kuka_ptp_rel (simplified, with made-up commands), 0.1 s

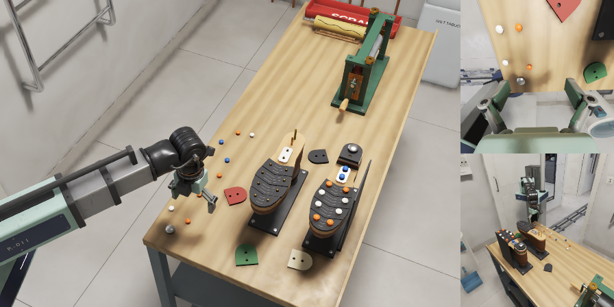R joints -38 93 70 70 0 -93 146, 524 365 98, 0 0 -100, 95 -31 0, 96. Torso joints 623. Base. Camera 740 -410 1210, -10 65 -75, 99 13 -1

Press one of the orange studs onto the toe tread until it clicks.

PTP_REL {A1 -0.14, A2 -1.15, A3 -0.9, A4 -0.9, A5 0.01, A6 1.15, A7 0.14}
